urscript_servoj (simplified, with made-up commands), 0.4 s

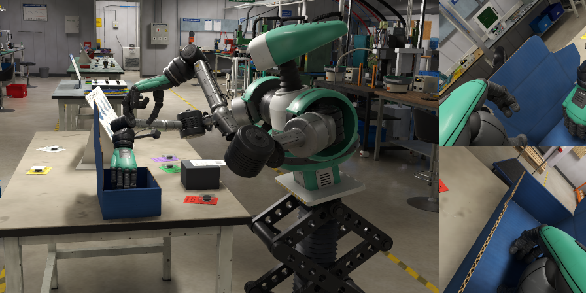R joints 80 33 -64 82 95 -72 -49, 569 -50 17, 4 0 -100, 1 100 0, 49, tips 15 16 124, 20 81 125, 4 80 125, -13 81 121, -28 83 109. L joints 92 34 -48 115 52 -96 47, 545 62 265, 23 -6 -97, -94 25 -24, 33, tips 15 -22 124, 24 -71 125, 6 -70 125, -10 -40 66, -21 -39 59. Torso joints 156. Base. Camera 705 1524 494, -25 -95 -20, -97 25 3
right: servoj([1.4027, 0.5751, -1.1229, 1.4330, 1.6549, -1.2550, -0.8615])
right: rq_move(125)
right: set_thumb([0.015, 0.016, 0.124])
right: set_index([0.020, 0.081, 0.125])
right: set_middle([0.004, 0.080, 0.125])
right: set_ring([-0.013, 0.081, 0.121])
right: set_little([-0.028, 0.083, 0.109])
left: servoj([1.6124, 0.5914, -0.8337, 1.9998, 0.9075, -1.6786, 0.8183])
left: rq_move(166)
left: set_thumb([0.015, -0.022, 0.124])
left: set_index([0.024, -0.071, 0.125])
left: set_middle([0.006, -0.070, 0.125])
left: set_ring([-0.010, -0.040, 0.066])
left: set_little([-0.021, -0.039, 0.059])
set_torso([0.156])
set_base([0.000, 0.000, 0.0000])

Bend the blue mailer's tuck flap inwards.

right: servoj([1.3882, 0.5693, -1.1393, 1.4134, 1.6387, -1.2470, -0.8764])
right: rq_move(121)
right: set_thumb([0.015, 0.015, 0.125])
right: set_index([0.021, 0.080, 0.125])
right: set_ring([-0.013, 0.080, 0.121])
right: set_little([-0.027, 0.083, 0.109])
left: servoj([1.8679, 0.3563, -0.9241, 1.5721, 0.8308, -1.7953, 0.8710])
left: set_thumb([0.015, -0.023, 0.124])
left: set_middle([0.006, -0.072, 0.125])
left: set_ring([-0.010, -0.041, 0.066])
left: set_little([-0.021, -0.039, 0.060])
set_torso([0.153])
set_base([0.000, 0.000, -0.0002])
